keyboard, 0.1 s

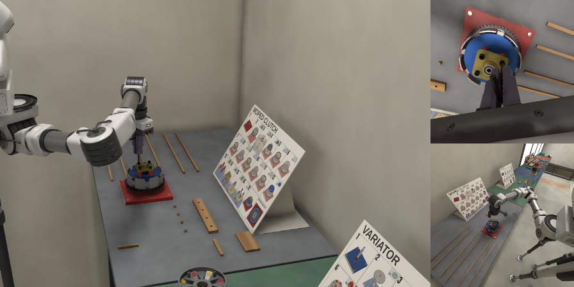R -241 752 1651, 0 100 0, -74 0 68, 4. Base. Camera 903, 1 40 92, 100 -3 0

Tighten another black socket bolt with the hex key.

> f1 x4
